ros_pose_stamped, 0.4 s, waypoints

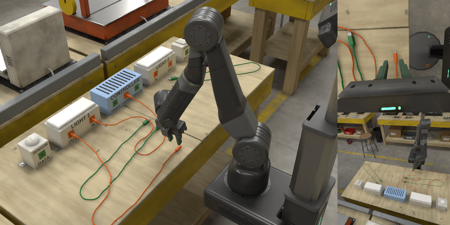R 385 -3 919, 1 -26 -97, -100 -6 0, 30. Base. Camera -352 974 1987, 49 -63 -61, -80 -60 -2
pose: {position: {x: 0.3847, y: -0.0029, z: 0.9191}, orientation: {x: 0.720, y: -0.681, z: 0.094, w: 0.092}}
gripper: {position: 0.0302}
base: {forward: 0.0000, left: 0.0000, turn_left: 0.000}

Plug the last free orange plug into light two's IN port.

pose: {position: {x: 0.3796, y: -0.0060, z: 0.9136}, orientation: {x: 0.710, y: -0.692, z: 0.093, w: 0.093}}
base: {forward: 0.0001, left: 0.0000, turn_left: 0.000}
